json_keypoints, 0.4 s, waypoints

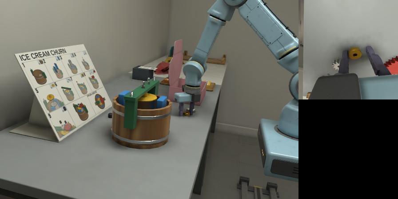R 466 -151 15, 0 0 -100, 74 67 0, 40. Base. Camera 320 1040 407, 26 -92 -28, -95 -29 7
{"arm": {"points": [465.4, -150.9, 135.1, 443.2, -171.3, 15.0, 487.9, -130.5, 15.1]}, "base": [0.0, 0.0, 0.000]}

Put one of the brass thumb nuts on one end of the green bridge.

{"arm": {"points": [465.5, -149.8, 135.9, 450.2, -163.8, 16.0, 480.3, -136.7, 15.8]}, "base": [0.0, 0.5, 0.000]}
